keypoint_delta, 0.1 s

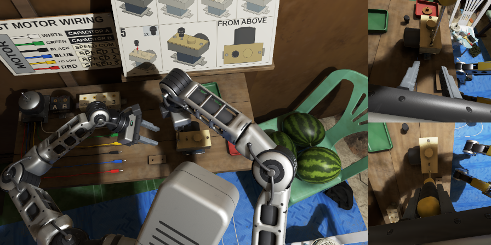R -17 849 389, 1 100 0, 28 0 -96, 29. L -97 972 392, 73 68 -5, -8 0 -100, 40. Base. Camera 1860, 0 91 41, 100 0 0

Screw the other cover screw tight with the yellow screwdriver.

R500503500504500492495500510 L500500500 B500500500
